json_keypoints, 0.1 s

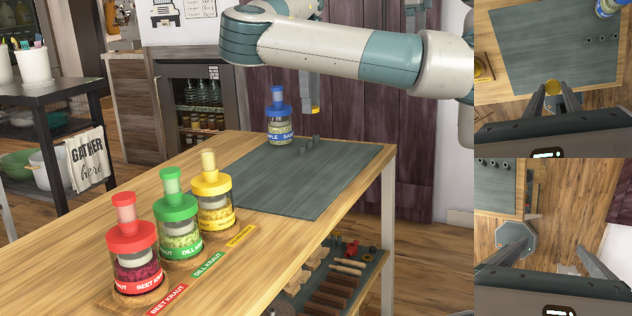R 348 -465 277, 0 0 -100, 0 -100 0, 128. L 486 69 211, 0 -1 -100, -1 -100 1, 41. Base. Camera -35 1207 532, 53 -78 -34, -84 -53 -10
{"right": {"points": [348.5, -465.4, 397.3, 348.3, -391.1, 277.5, 348.2, -539.1, 277.2]}, "left": {"points": [485.7, 70.1, 331.1, 485.7, 38.7, 211.3, 486.1, 99.7, 210.8]}, "base": [0.0, 0.0, 0.000]}

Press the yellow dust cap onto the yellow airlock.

{"right": {"points": [348.4, -465.5, 397.4, 348.1, -391.5, 277.4, 348.0, -539.5, 277.4]}, "left": {"points": [504.1, 150.7, 343.4, 504.0, 125.5, 223.3, 504.3, 176.1, 223.4]}, "base": [0.1, 0.0, 0.000]}
